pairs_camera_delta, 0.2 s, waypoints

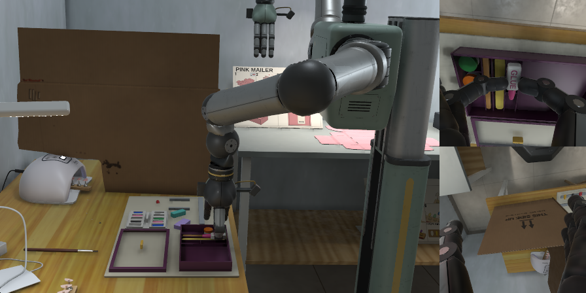R 139 -313 1649, -3 96 27, -2 26 -96, 126, tips 0 -75 145, 23 74 147, 0 74 147, -23 74 147. L -6 212 1221, -5 96 28, 6 29 -96, 10, tips 0 15 129, 23 -92 137, 0 -13 130, -23 -94 136. Base. Camera 565, 3 -96 -27

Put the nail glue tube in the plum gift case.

R: position x=+0 y=+0 z=+0 | L: position x=-1 y=+11 z=+4 rotation rx=-1.1 ry=+0.0 rz=+1.3 grip=-4 thumb thumb_x=+0 thumb_y=-2 thumb_z=-1 index index_x=+0 index_y=+0 index_z=+0 middle middle_x=+0 middle_y=+3 middle_z=-1 ring ring_x=+0 ring_y=-2 ring_z=-1 | base forward=+0 left=+0 turn_left=+0.0
